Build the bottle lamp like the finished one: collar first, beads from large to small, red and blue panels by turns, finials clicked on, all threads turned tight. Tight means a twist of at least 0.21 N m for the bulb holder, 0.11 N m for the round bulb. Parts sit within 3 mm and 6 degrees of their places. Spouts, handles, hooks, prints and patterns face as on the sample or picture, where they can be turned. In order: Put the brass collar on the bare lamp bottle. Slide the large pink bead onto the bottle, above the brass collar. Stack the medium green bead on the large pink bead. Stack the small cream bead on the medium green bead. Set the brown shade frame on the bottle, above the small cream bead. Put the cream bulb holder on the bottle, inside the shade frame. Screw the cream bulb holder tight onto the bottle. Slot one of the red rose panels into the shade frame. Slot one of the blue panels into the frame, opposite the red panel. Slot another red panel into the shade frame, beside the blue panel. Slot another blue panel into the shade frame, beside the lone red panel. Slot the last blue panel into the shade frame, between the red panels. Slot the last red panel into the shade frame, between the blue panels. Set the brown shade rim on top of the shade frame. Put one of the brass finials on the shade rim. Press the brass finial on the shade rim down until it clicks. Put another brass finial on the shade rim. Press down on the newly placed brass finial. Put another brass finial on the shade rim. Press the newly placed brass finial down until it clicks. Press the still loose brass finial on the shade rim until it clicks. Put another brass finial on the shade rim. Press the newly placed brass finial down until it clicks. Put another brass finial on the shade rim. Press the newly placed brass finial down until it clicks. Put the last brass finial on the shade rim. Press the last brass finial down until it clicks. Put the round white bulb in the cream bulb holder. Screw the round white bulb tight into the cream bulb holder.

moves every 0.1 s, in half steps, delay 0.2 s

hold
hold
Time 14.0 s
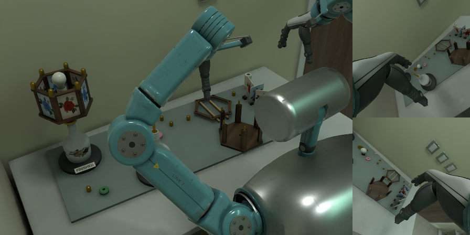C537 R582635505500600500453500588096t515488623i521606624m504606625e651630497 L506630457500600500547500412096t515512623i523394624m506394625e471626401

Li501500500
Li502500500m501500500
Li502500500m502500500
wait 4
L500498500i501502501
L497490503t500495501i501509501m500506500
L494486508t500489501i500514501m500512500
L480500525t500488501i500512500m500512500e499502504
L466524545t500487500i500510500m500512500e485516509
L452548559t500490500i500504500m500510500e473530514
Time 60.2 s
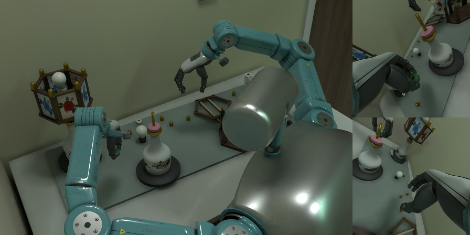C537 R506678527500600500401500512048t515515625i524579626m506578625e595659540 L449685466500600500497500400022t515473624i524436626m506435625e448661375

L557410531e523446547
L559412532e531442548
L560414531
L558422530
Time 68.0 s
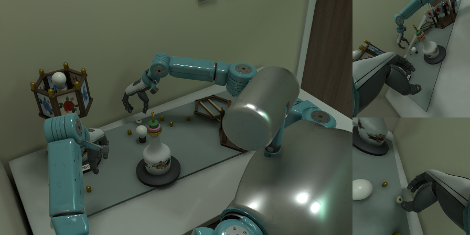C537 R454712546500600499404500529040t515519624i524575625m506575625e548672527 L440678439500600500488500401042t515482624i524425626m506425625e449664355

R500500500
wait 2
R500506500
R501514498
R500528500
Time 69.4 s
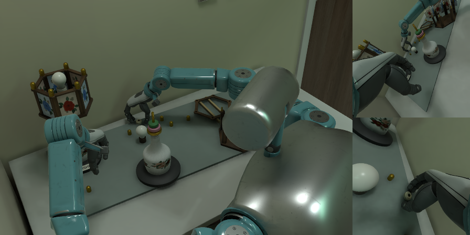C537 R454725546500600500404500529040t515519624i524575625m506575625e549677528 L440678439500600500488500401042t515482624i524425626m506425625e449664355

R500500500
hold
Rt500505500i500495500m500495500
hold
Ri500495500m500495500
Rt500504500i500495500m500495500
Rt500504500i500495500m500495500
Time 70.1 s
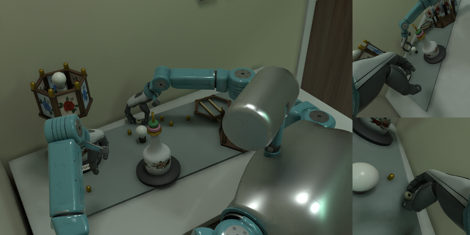C537 R454725546500600500404500529032t515523624i524570625m506570625e549677528 L440678439500600500488500401042t515482624i524425626m506425625e449664355

Rt500504500i500494500m500495500
Rt500504500i500494500m500495500
Rt500504500i500494500m500495500
Rt500504500i500494500m500495500
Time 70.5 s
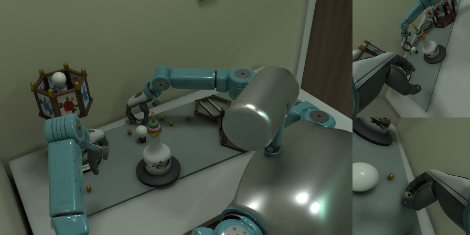C537 R454725546500600500404500529021t515528624i524564626m506564625e549677528 L440678439500600500488500401042t515482624i524425626m506425625e449664355

Rt500502499i500498499m500499499
Rt500508497i499497498m500498498
Rt501514496i498495498m500496498
Rt501513497
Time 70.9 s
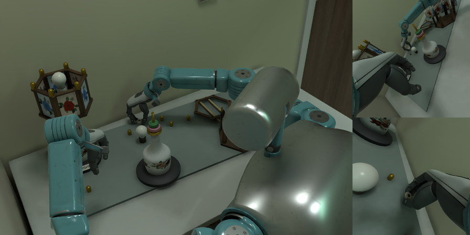C537 R454725546500600500404500529017t515529624i524561625m506562625e549677528 L440678439500600500488500401042t515482624i524425626m506425625e449664355

Rt501509498i499495499
Rt501508498
hold
hold
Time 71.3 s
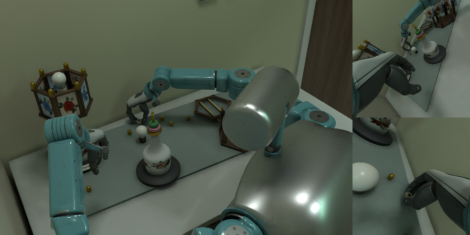C537 R454725546500600500404500529016t515530624i524561626m507562625e549677528 L440678439500600500488500401042t515482624i524425626m506425625e449664355

R500492500
R500482500
R501466496
R503452490
R508436478
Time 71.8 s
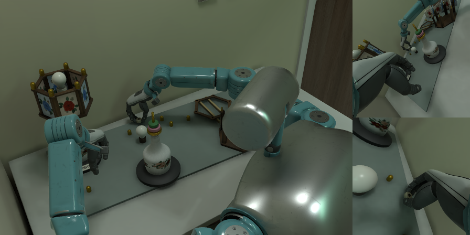C537 R454721546500600500404500529016t515530624i524561626m507562625e549675528 L440678439500600500488500401042t515482624i524425626m506425625e449664355

R512424463
R518416450e519448505
R520414437e517442501
R524414429
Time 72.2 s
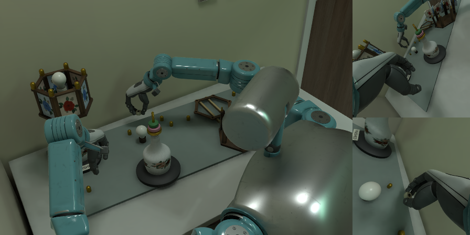C537 R456706539500600500404500529016t515530624i524561626m507562625e552667529 L440678439500600500488500401042t515482624i524425626m506425625e449664355

R524416426
R524418426t501510498i499494498m499495498
R525420425t501511497i499493498m499494498
R526420421t501508498i499495498m500495498
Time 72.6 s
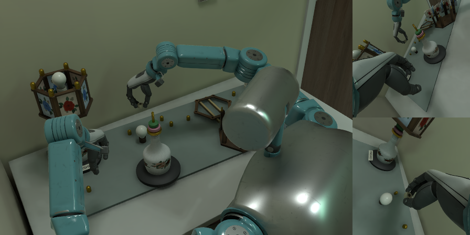C537 R461688524500600500404500529016t515530624i524561626m506562625e555657528 L440678439500600500488500401042t515482624i524425626m506425625e449664355

R526422421m500496498e505446475
R526424421
R526424421t501509498
R526426418
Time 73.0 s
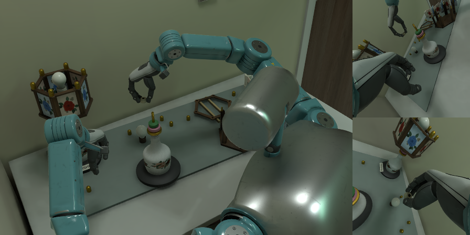C537 R467671507500600500404500529016t515530624i524561625m506561625e556646524 L440678439500600500488500401042t515482624i524425626m506425625e449664355

R527430416
R526438421
R524452426
R520480441e500472474
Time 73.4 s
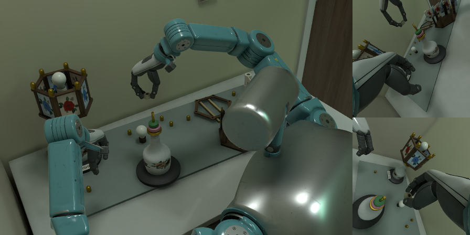C537 R472657490500600500404500529016t515530624i524561625m506561625e555637516 L440678439500600500488500401042t515482624i524425626m506425625e449664355

R515504456
R509516476
R502518491 L500500500
R500512500
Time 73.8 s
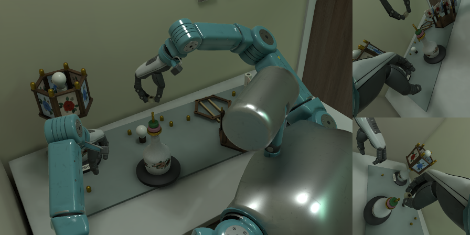C537 R476656480500600500404500529016t515530624i524561625m506561625e555633513 L440678439500600500488500401042t515482624i524425626m506425625e449664355

hold
hold
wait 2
R497510500
R497520500501500498500
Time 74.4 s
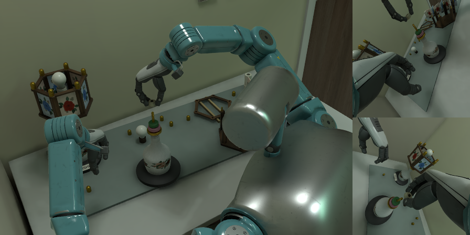C537 R476657480500600500404500529016t515530624i524561625m506561625e555634514 L440678439500600500488500401042t515482624i524425626m506425625e449664355

R497530500
R499530502500500497500
R500526500
R500520500
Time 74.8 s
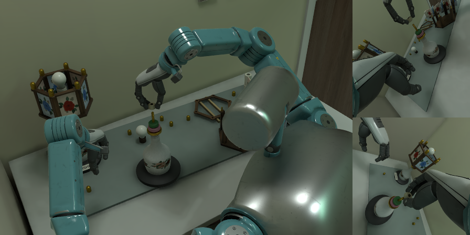C537 R475661480501600500404501529016t515530624i524561625m506561625e554636515 L440678439500600500488500401042t515482624i524425626m506425625e449664355

hold
hold
R500500500
hold
